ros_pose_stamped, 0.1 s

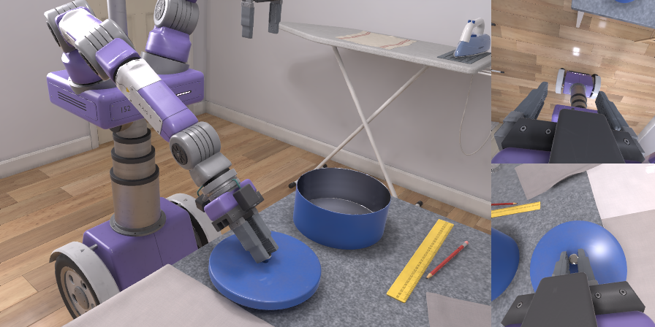R 773 -272 59, 72 8 -69, 11 -99 0, 20. L 411 127 338, 0 0 -100, 0 -100 0, 94. Camera 1152 -788 551, -57 68 -45, 75 66 5
right_pose: {position: {x: 0.7726, y: -0.2716, z: 0.0586}, orientation: {x: -0.919, y: -0.051, z: -0.390, w: 0.020}}
right_gripper: {position: 0.0200}
left_pose: {position: {x: 0.4106, y: 0.1267, z: 0.3382}, orientation: {x: -1.000, y: 0.000, z: 0.000, w: 0.000}}
left_gripper: {position: 0.0940}

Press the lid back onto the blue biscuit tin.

right_pose: {position: {x: 0.7725, y: -0.2711, z: 0.0611}, orientation: {x: -0.919, y: -0.051, z: -0.391, w: 0.020}}
right_gripper: {position: 0.0002}
left_pose: {position: {x: 0.4104, y: 0.1268, z: 0.3384}, orientation: {x: -1.000, y: 0.000, z: 0.000, w: 0.000}}
